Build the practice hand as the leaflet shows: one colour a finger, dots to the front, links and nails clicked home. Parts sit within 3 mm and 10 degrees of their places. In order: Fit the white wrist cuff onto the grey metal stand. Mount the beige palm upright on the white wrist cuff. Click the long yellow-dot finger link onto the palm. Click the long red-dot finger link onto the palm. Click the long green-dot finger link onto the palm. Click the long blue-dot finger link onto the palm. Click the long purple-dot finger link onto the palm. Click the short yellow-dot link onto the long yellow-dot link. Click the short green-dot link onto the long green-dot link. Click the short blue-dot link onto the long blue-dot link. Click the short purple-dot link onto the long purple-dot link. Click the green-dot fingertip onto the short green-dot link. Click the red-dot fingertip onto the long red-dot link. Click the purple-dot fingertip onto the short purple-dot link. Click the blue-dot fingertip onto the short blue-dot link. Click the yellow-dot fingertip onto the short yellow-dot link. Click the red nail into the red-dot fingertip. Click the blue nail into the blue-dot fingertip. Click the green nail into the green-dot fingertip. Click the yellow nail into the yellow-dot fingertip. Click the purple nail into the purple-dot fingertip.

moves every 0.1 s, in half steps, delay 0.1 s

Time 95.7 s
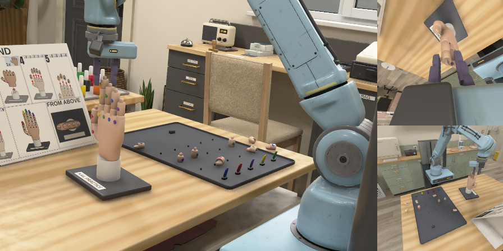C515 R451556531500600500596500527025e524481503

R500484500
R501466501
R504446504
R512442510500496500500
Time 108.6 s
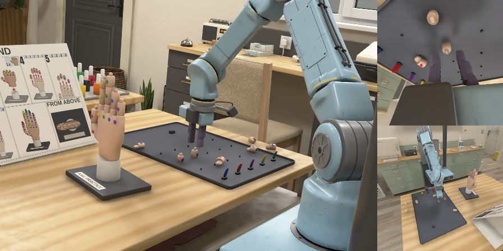C515 R513602580499600499440500580029e557491544

hold
R499516501
R499532501499502499500
R497536503
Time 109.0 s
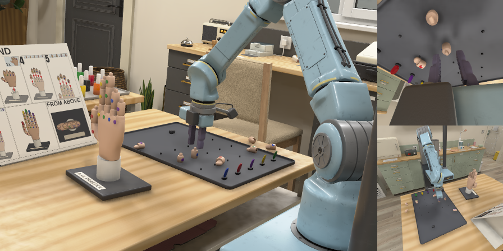C515 R513604580499600499440500580029e556492545

R496526504
R497514506
hold
R499500501
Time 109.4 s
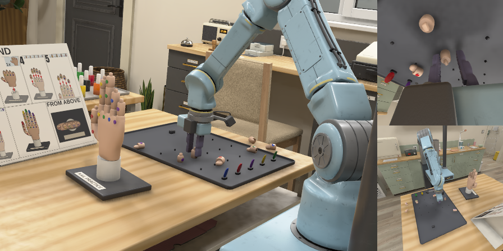C515 R512609581500600499441501581029e554495548

R499500501501500501471
hold
hold
hold
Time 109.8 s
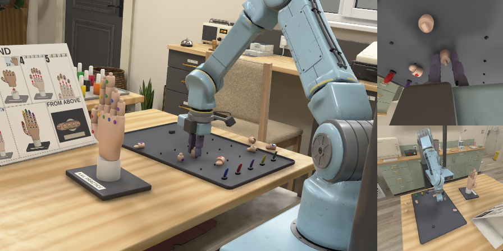C515 R512609581499600499441500581018e554495548

hold
hold
hold
hold
R500488500
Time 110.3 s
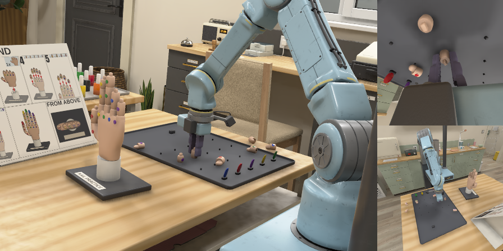C515 R512609581499600499441500581017e554495548

R499476499
R493458493500506500500
R487444482499516499500
R471432465500534500500
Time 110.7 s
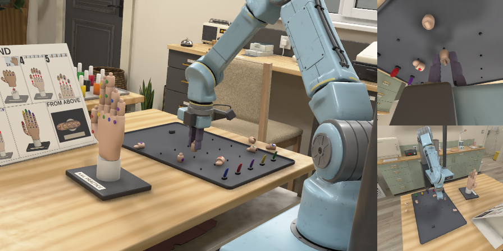C515 R511602580499600499443500582017e555492546

R453430448500550500500
R445428439500560500500
R443430438499564499500
R442430436499566499500
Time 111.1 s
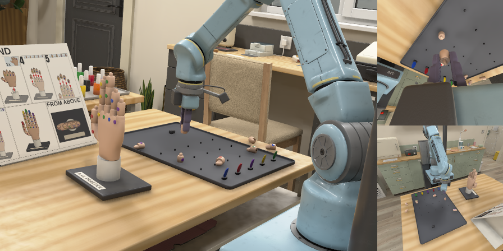C515 R501587569499600500479500598017e551483533

R441432435500566500500
R439430433500566500500
R441432435500566500500
R439434433500566500500
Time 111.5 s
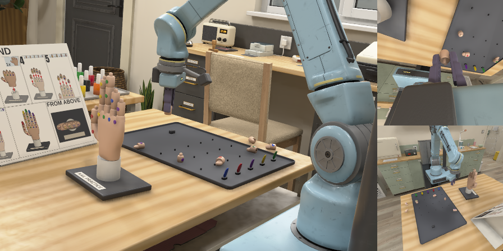C515 R488572554499600500528500596017e546476518

R439432433500566500500
R441432435500566500500
R441434435499566501500
R441438435499564501500
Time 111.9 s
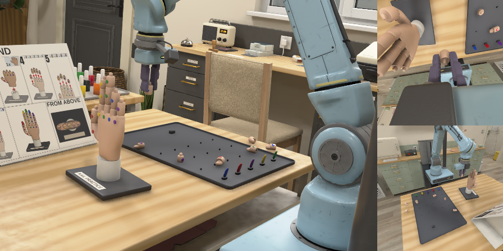C515 R476557540500600500570500571017e542473506

R439438433500564500500
R441446435500554500500
R448460442499542501500
R468496467499524501500
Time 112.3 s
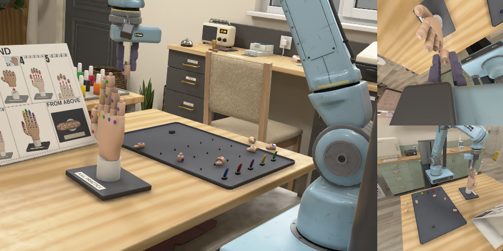C515 R463544525500600500594500535017e538472498

R486528488500510500500
R497534497
R500520500
R501508501
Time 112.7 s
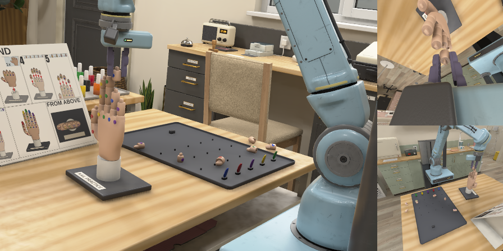C515 R460548522500600500596500527017e534474497

hold
hold
hold
R500506500
R500512500500502500500
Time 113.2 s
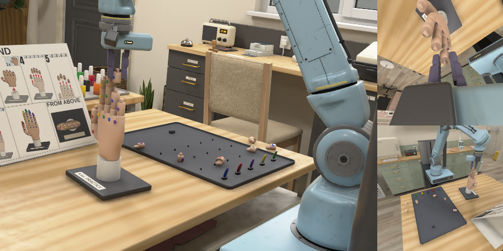C515 R460549523500600500596500527017e534474497

R500516500
R500514500500500500500
R501512499500494500500
R501510499500492500500
